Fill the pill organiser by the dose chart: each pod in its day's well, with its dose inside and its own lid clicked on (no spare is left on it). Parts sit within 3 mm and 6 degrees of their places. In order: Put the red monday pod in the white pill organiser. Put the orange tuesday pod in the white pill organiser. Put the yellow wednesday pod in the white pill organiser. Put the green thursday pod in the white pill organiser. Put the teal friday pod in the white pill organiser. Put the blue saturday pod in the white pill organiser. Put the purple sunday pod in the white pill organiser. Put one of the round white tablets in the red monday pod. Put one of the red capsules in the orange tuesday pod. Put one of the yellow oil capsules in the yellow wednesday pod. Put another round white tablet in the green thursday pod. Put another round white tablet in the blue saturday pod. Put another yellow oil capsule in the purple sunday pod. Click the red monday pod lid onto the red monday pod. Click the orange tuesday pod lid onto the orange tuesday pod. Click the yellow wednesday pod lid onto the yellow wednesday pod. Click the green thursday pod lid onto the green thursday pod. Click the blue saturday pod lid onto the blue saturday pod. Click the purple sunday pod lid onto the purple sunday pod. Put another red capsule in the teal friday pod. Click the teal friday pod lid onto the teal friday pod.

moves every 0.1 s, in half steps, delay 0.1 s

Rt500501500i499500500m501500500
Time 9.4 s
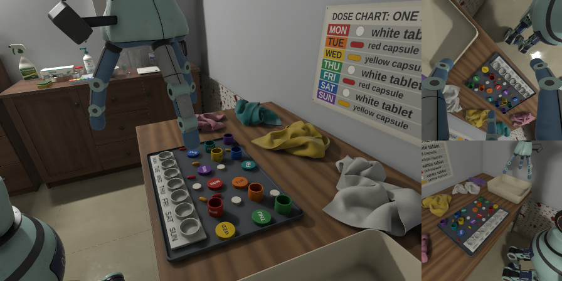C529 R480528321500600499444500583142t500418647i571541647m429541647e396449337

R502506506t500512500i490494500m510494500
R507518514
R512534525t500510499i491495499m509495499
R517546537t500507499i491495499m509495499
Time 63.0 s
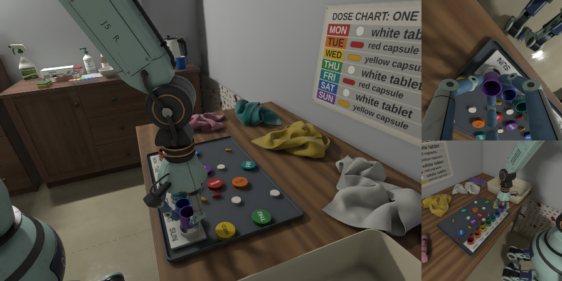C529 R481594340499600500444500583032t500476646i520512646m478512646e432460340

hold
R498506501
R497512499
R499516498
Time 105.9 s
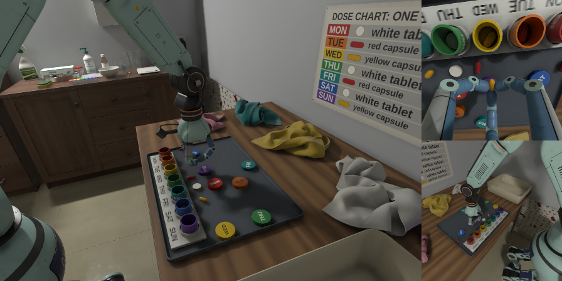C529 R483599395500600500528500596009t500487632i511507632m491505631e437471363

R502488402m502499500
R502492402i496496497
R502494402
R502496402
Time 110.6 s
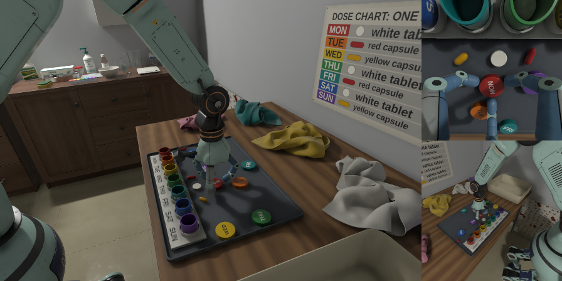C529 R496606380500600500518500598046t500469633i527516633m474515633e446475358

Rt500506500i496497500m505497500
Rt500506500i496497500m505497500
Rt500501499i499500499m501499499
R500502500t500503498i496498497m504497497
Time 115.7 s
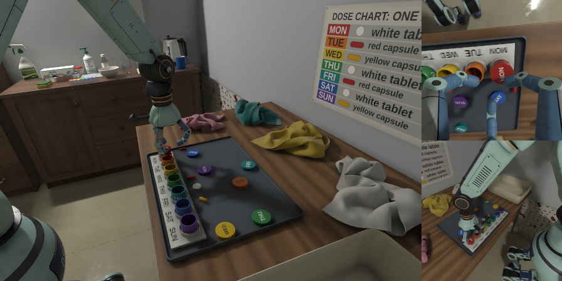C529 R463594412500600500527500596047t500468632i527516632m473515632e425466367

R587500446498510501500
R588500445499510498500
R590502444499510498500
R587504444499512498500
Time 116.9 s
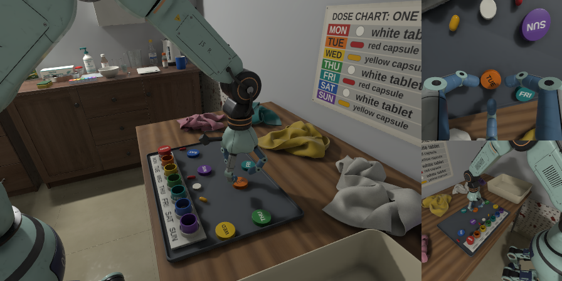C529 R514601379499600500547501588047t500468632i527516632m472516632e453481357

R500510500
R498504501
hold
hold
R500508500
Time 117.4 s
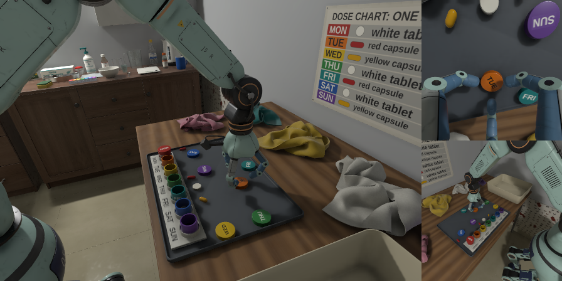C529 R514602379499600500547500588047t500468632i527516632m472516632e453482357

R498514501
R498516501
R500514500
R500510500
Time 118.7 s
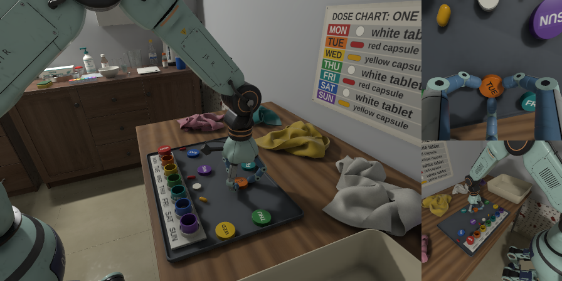C529 R514606379499600500547500588039t500472632i523514632m476514632e454484358

Rt500499500i501500500m500500501
Rt500501498i497498498m503498498
Rt500503498i495496497m505497497
R497496502t500503499i496498498m504498498
R491486504
R473478511499510498500
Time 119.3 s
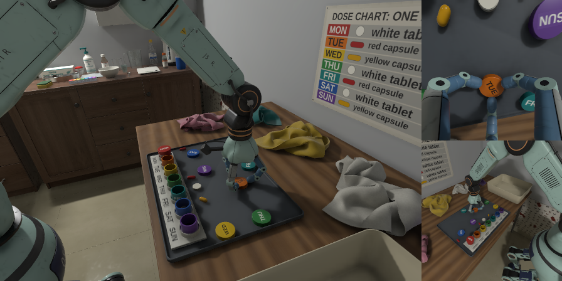C529 R513606380499600500548500588037t500473632i523513632m477513633e454484358

R450476522500524500500
R430476533500534500500
R418478536500538500500
R412478538500540500500i495497498m504497498
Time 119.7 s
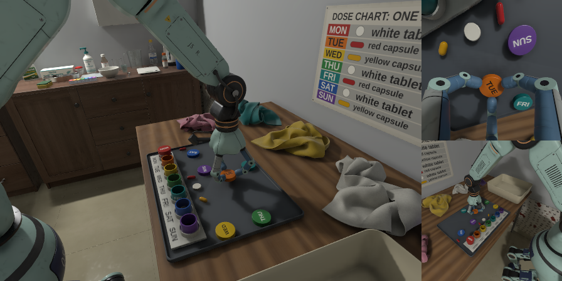C529 R501601385500600500564500577037t500473633i523513632m477513633e444475360

R410480539499538503500t500504498m505497497
R410482539499538503500
R410484539501538502500
R410484539501538502500i495497497
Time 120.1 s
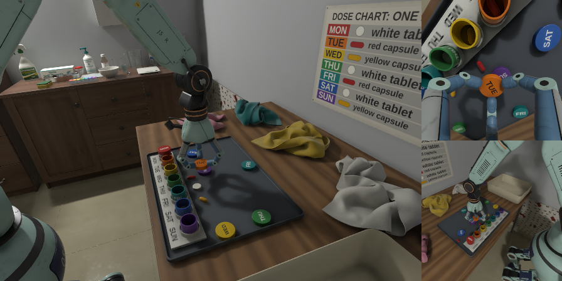C529 R484597393500600499581500558037t500473633i523513632m477513632e436469361

R412484538499538503500
R420488535499536503500
R434490530501532502500
R456496520501522502500
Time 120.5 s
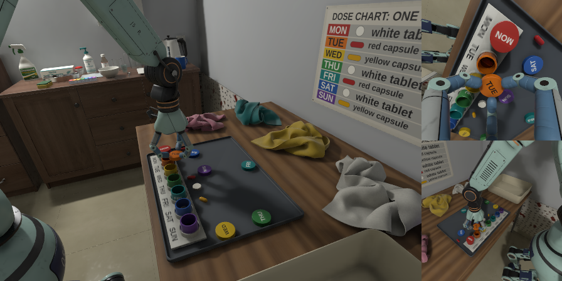C529 R465594401500600499594500533037t500473633i523513632m477513632e426464362

R480508509501510502500
R497512502
R502508499
hold
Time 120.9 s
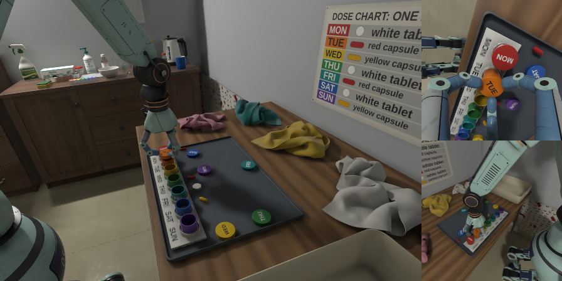C529 R459594404500600500597500523037t500473633i523513632m477513632e424463363

hold
hold
R500504500t500506497i492495496m508495496
R500510500t500508496i489494494m510494495
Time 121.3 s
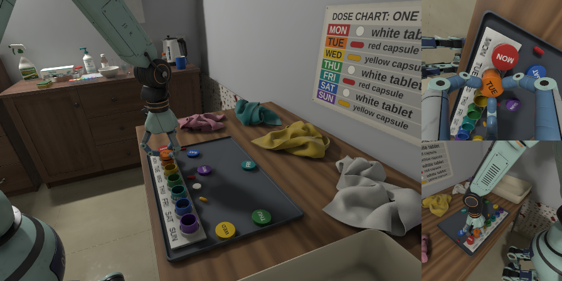C529 R459595404500600500597500523037t500473633i523513632m477513632e425464363

R500514500
R500514500
R499514498m511494494
R499514498i489493494
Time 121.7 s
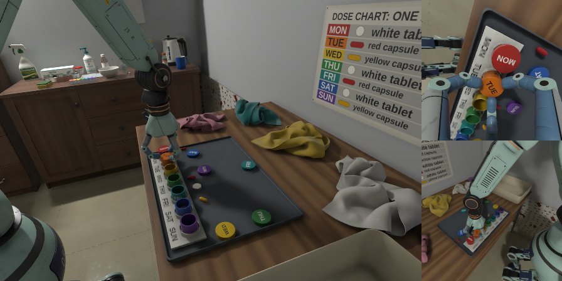C529 R459598404500600500597500524037t500473633i523514632m477513633e426465365

R500516500
R500518500
hold
hold
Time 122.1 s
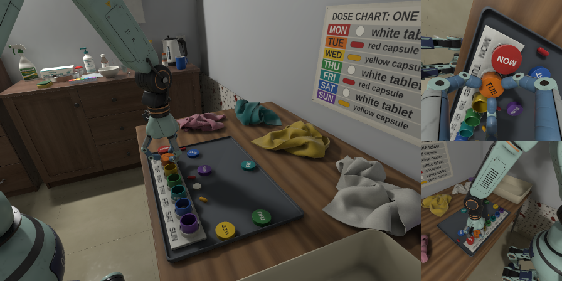C529 R459599404500600500597500524037t500473632i523513631m477513632e426465365

R499508498
R499502498
R499500498
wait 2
Rt500506497i492495496m508495496
R500500500t500502499i497498499m503498499
Rt500499500i501500500m499500500
R500498500t500497500i503502500m497502500
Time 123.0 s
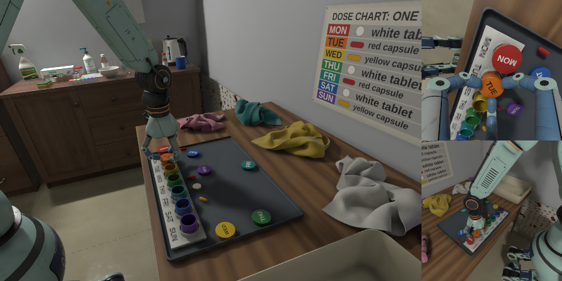C529 R459598404500600500597500524037t500473632i523513632m477513632e426465365

R500488500t500496500i504502500m496502500
R502478496m497502500
R514480478499490498500i502501500
R529486454499482498500
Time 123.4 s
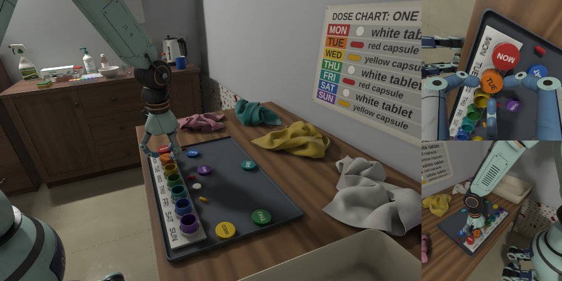C529 R460595403500600500597500525045t500469632i526515632m474515632e425464363

R545492434500480500500
R553496421500478500500
R553498418500478500500
R553500418497478499500
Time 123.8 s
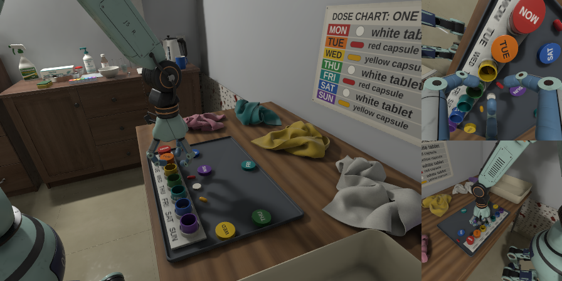C529 R470594388500600501592500540046t500469632i527515632m473515632e427462357

R555500417497478499500
R557502416499478498500
R555502417499478498500
R556504414499478498500
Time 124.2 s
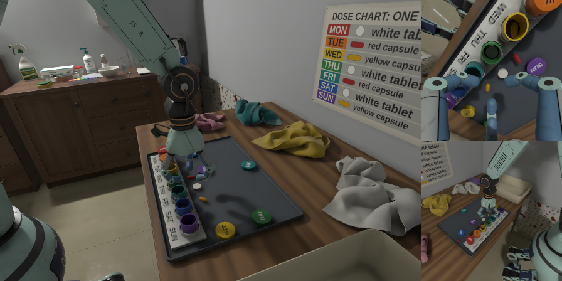C529 R481594369500600500584500555046t500469632i527515632m473515632e431462351

R557506416497478499500
R555508417497478499500
R553510418499478498500
R552516419499478498500
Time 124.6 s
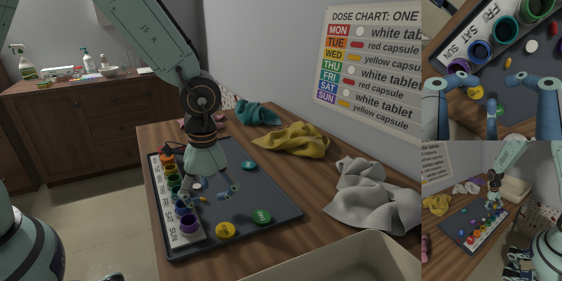C529 R493595351500600500573500568046t500469632i527515632m473515632e437464345

R541524436499482498500
R528530459497488499500
R514528481497494499500
R504522495
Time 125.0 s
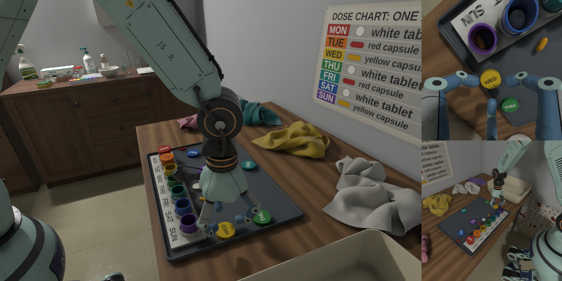C529 R501600339499600500565501576046t500469632i527515632m473515632e446469340

R498510501
R498504501
hold
hold
R500508500
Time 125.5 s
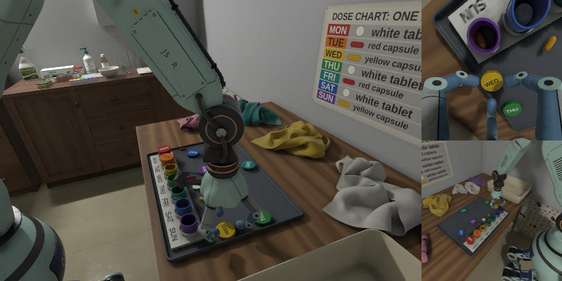C529 R501602338500600499565501576046t500469632i527515632m473515632e448471340

R500516500
R500516500
R500512500
R500508500
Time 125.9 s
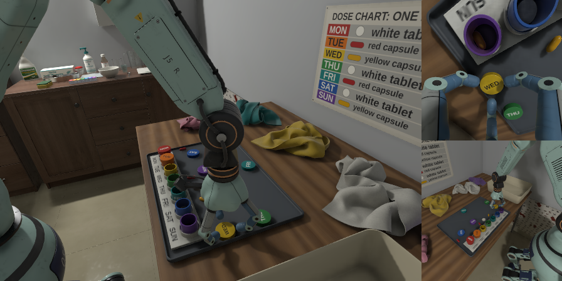C529 R501605338500600499565501576046t500469632i527515632m473515632e449472340

R500506500
hold
hold
hold
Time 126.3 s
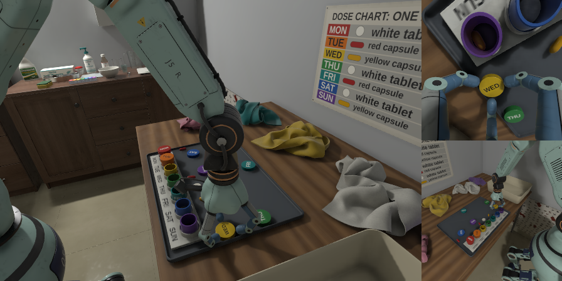C529 R501606338500600499565501576046t500469632i527515632m473515632e450473340

Rt500504500i496498500m504498500
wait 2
Rt500505500i496498500m504498500
Rt500505500i496498500m504498500
Rt500500499i499500500m500499500
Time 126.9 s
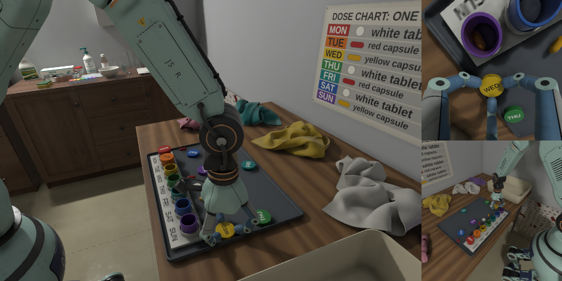C529 R501606338500600499565501576037t500473633i523513632m477513632e450473340

R500502500t500502498i497498498m503498498
Rt500504497i494496496m506496496
R500494500t500504498i495497497m506497497
R498478501
R488464515500494500500
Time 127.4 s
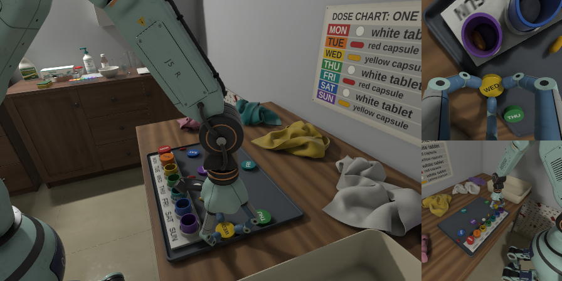C529 R501605339500600499565500576037t500473632i523513632m477513632e449472340

R472456538500482500500
R456460561500472500500
R443468580501470502500
R437478586501470502500
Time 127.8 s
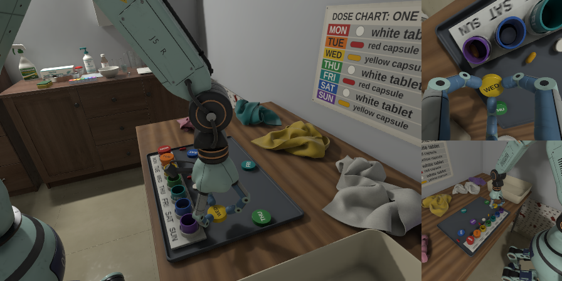C529 R494596349500600499553500585037t500473632i523513632m477513632e438465344

R437486589501470502500
R435490590501470502500
R435492590501470502500
R435494590501470502500
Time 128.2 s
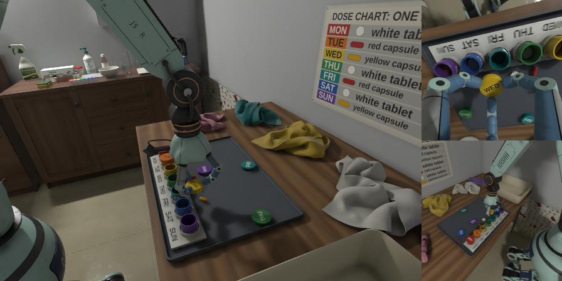C529 R482594366500600499535501594037t500473632i523513632m477513632e431462349

R434496592501470502500
R439498585501474502500
R450498570501480502500
R467504544503488501500
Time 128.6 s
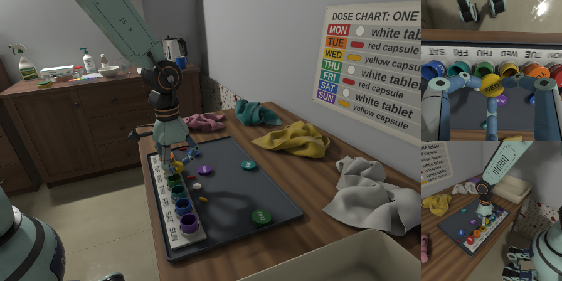C529 R468593385500600499514501599037t500473632i523513632m477513632e425460355

R486512519503494501500
R498512504
hold
hold
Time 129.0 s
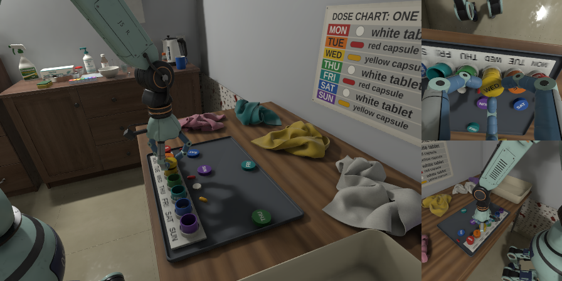C529 R464594391500600500507500600037t500473632i523513632m477513632e425461358

hold
R502506499t500506497i492495495m509495495
R502512499t500508497i489493494m511494494
R501514502
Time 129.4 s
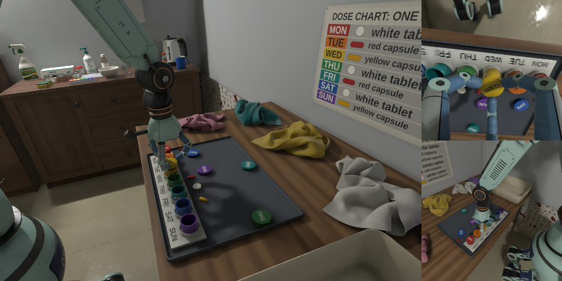C529 R464595391500600500507500600037t500473632i523513632m477513632e426462358

R500514500t500508496
R500514500
R500514500
R500516500
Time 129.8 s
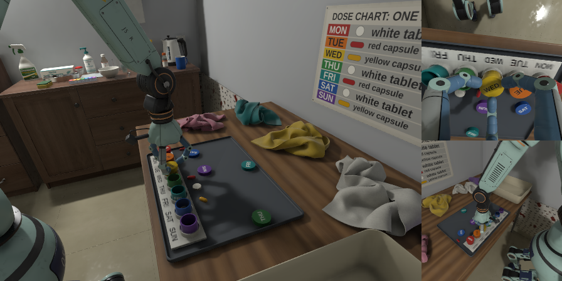C529 R464598391500600500508500600037t500473632i523513632m477513632e427463359

R500518500
hold
hold
R502506499
R502500499
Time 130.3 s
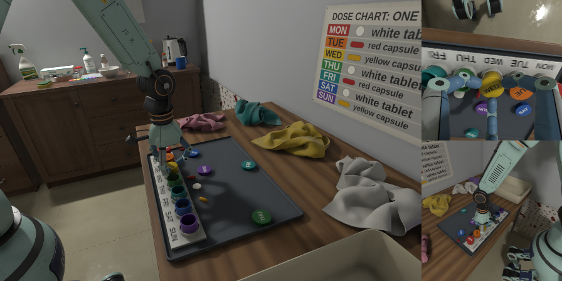C529 R464598391500600500508500600037t500473632i523513632m477513632e428463360

hold
hold
R500500500
Rt500506497i491495496m508495496
Rt500502499i497498499m503498499
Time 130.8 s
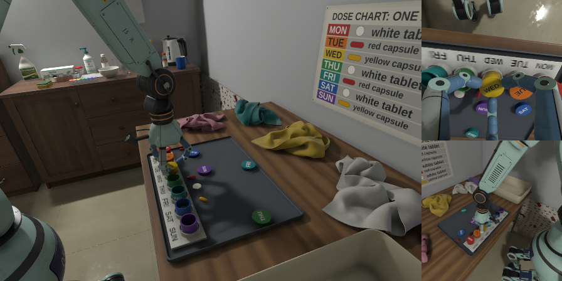C529 R464598391500600500508500600037t500473632i523513632m478513632e427463359

Rt500499500i501500500m499501500
R502498499t500497500i503502500m497502500
R502496499t500496500i504502500m496502500
R500488500
R503480498500502500500m498501500
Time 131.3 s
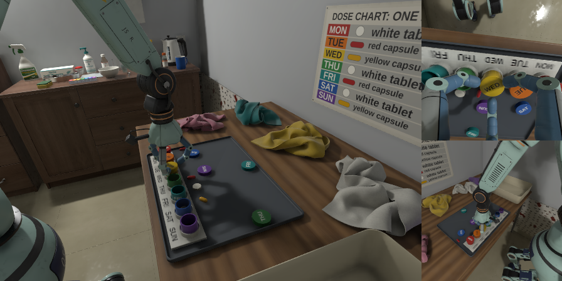C529 R464597391500600500508500600044t500470632i526514632m475515632e427463359

R525480483500512500500i501501500
R549486465498520501500m499500500
R571494448498524501500
R584498439500526500500
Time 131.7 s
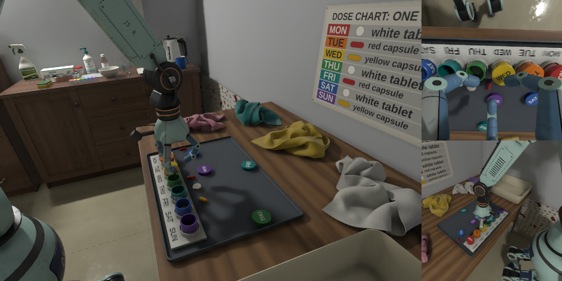C529 R474594384499600500520500598046t500469632i528515632m473516632e429462355

R587500436500526500500
R591500434499526498500
R589502435499524498500
R589504435499524498500
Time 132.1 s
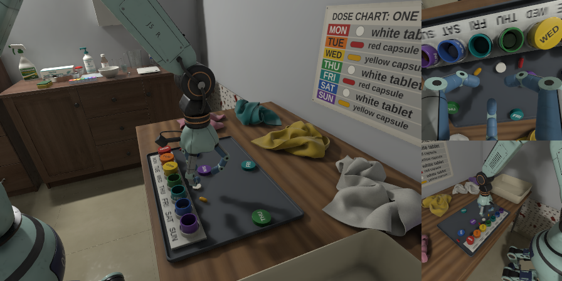C529 R490594371499600500537500593047t500469632i528515632m473515632e435465352

R588506434499526498500
R587506436499526498500
R589510435499526498500
R586516437499524498500
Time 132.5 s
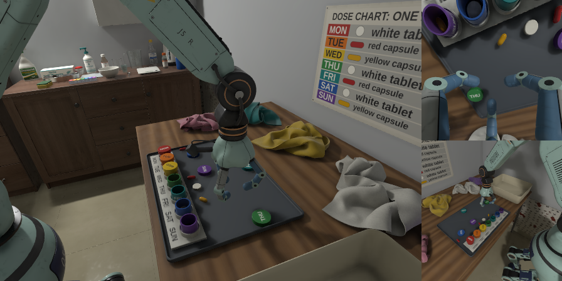C529 R509595357499600500554500584047t500469632i528515632m473515632e446471347

R566526451499520498500
R544532468499514498500
R522528485
R507522496
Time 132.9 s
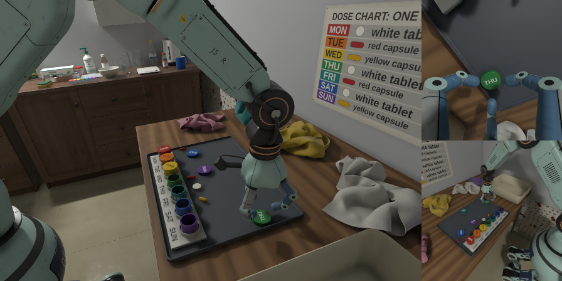C529 R522601347499600500565501576047t500469632i528515632m473515632e457481342

R500512500
hold
hold
R500508500
R500516500
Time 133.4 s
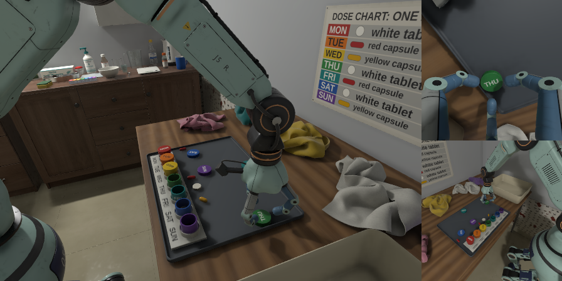C529 R522603347500600500565500576047t500469632i528515632m473515632e458482343

R500516500
R500512500
R499510498
R500508500
